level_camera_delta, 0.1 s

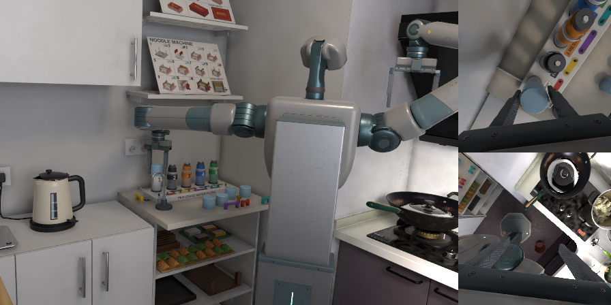R 648 82 1476, 0 100 0, 94 0 -35, 128. L -327 523 2013, 0 100 0, 98 0 -21, 68. Base. Camera 651, 1 19 98, 100 -6 0

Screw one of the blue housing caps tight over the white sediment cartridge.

L500500500500536500487 B500500500
